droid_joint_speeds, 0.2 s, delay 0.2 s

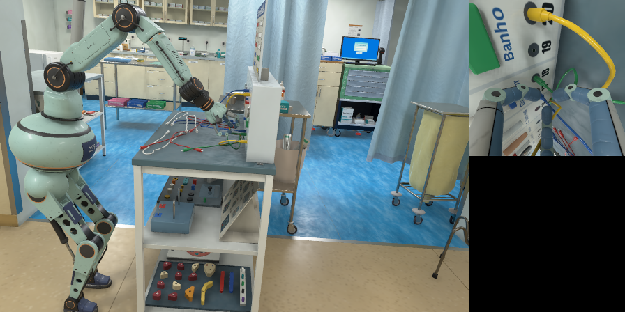R joints 10 37 96 99 25 101, 678 -24 951, 69 29 -66, -71 44 -55, 23, tips 0 -19 133, 16 9 132, -18 11 132. Torso joints 274. Base. Camera 667 -1475 1336, 2 94 -33, 100 1 7

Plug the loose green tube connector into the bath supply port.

[0.00, -0.12, 0.06, -0.45, -0.07, -0.64, 0.85, 0.000, 0.000, 0.000, 0.000, 0.000, 0.000, 0.000, 0.000, 0.000, 0.000, 0.000, 0.000, 0.00]
